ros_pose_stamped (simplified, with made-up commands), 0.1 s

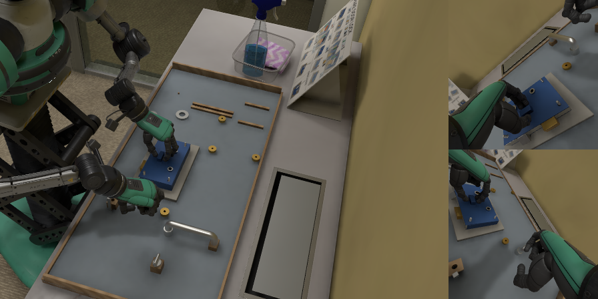R 451 -236 862, 1 0 -100, 82 57 1, 17, tips 17 25 106, 17 69 108, 6 43 74, -10 40 66, -22 39 59. L 413 -7 817, 8 0 -100, -100 0 -8, 18, tips 14 -29 124, 23 -62 126, 4 -62 126, -10 -43 55, -22 -42 51. Base. Camera 766 -883 1838, -13 68 -72, 96 27 8
right_pose: {position: {x: 0.4506, y: -0.2358, z: 0.8617}, orientation: {x: 0.462, y: 0.887, z: 0.002, w: 0.003}}
right_gripper: {position: 0.0166}
right_thumb: {thumb_x: 0.0169, thumb_y: 0.0248, thumb_z: 0.1062}
right_index: {index_x: 0.0169, index_y: 0.0693, index_z: 0.1081}
right_middle: {middle_x: 0.0063, middle_y: 0.0434, middle_z: 0.0743}
right_ring: {ring_x: -0.0101, ring_y: 0.0402, ring_z: 0.0660}
right_little: {little_x: -0.0215, little_y: 0.0390, little_z: 0.0595}
left_pose: {position: {x: 0.4128, y: -0.0072, z: 0.8172}, orientation: {x: -0.705, y: 0.708, z: -0.028, w: 0.029}}
left_gripper: {position: 0.0183}
left_thumb: {thumb_x: 0.0144, thumb_y: -0.0289, thumb_z: 0.1239}
left_index: {index_x: 0.0226, index_y: -0.0621, index_z: 0.1260}
left_middle: {middle_x: 0.0040, middle_y: -0.0621, middle_z: 0.1261}
left_ring: {ring_x: -0.0099, ring_y: -0.0429, ring_z: 0.0555}
left_little: {little_x: -0.0219, little_y: -0.0422, little_z: 0.0507}
base: {forward: 0.0000, left: 0.0000, turn_left: 0.000}

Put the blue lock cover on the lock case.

right_pose: {position: {x: 0.4507, y: -0.2358, z: 0.8618}, orientation: {x: 0.462, y: 0.887, z: 0.002, w: 0.003}}
right_gripper: {position: 0.0171}
right_thumb: {thumb_x: 0.0169, thumb_y: 0.0247, thumb_z: 0.1062}
right_index: {index_x: 0.0167, index_y: 0.0693, index_z: 0.1081}
right_middle: {middle_x: 0.0063, middle_y: 0.0434, middle_z: 0.0738}
right_ring: {ring_x: -0.0101, ring_y: 0.0402, ring_z: 0.0659}
right_little: {little_x: -0.0212, little_y: 0.0391, little_z: 0.0593}
left_pose: {position: {x: 0.4128, y: -0.0072, z: 0.8189}, orientation: {x: -0.705, y: 0.708, z: -0.028, w: 0.029}}
left_gripper: {position: 0.0197}
left_thumb: {thumb_x: 0.0144, thumb_y: -0.0275, thumb_z: 0.1241}
left_index: {index_x: 0.0228, index_y: -0.0619, index_z: 0.1260}
left_middle: {middle_x: 0.0042, middle_y: -0.0619, middle_z: 0.1260}
left_ring: {ring_x: -0.0100, ring_y: -0.0431, ring_z: 0.0552}
left_little: {little_x: -0.0216, little_y: -0.0422, little_z: 0.0507}
base: {forward: 0.0000, left: -0.0001, turn_left: 0.000}
